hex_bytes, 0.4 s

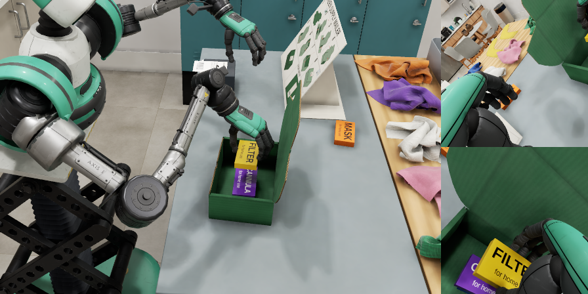R 90 793 1054, 0 100 0, 99 0 -15, 50, tips 15 12 124, 21 77 125, 4 77 125, -13 77 121, -27 74 109. L 81 698 1361, 17 98 -13, -81 21 55, 69, tips 15 -5 125, 21 -89 125, 4 -89 126, -13 -89 122, -27 -91 108. Base. Camera 1719, 1 60 80, 100 -2 0

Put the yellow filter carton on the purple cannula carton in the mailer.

7F68027FA800800800A008008008008008008008008008008008008008008008008047FD7FF8008008004778008008008008008008008008008008008008008008007FE7EE801
